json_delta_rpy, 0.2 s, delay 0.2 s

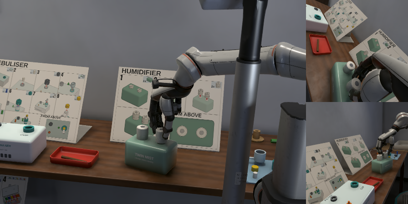R 392 311 139, 1 0 -100, 91 41 0, 30, tips 23 41 176, 34 92 178, 9 92 178, -15 61 79, -31 60 72. Camera -992 379 688, 95 -2 -31, -1 -100 5

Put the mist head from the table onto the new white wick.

{"arm": {"position": {"x": 0.7, "y": 1.0, "z": 0.2}, "rotation": {"roll": 0.0, "pitch": -0.1, "yaw": -6.5}, "grip": 0.11, "thumb": {"thumb_x": 0.6, "thumb_y": 14.1, "thumb_z": -6.0}, "index": {"index_x": -1.5, "index_y": -6.6, "index_z": -2.4}, "middle": {"middle_x": -0.7, "middle_y": -6.6, "middle_z": -3.8}, "ring": {"ring_x": -0.5, "ring_y": 0.3, "ring_z": 1.0}, "little": {"little_x": 0.4, "little_y": -0.9, "little_z": -0.1}}}
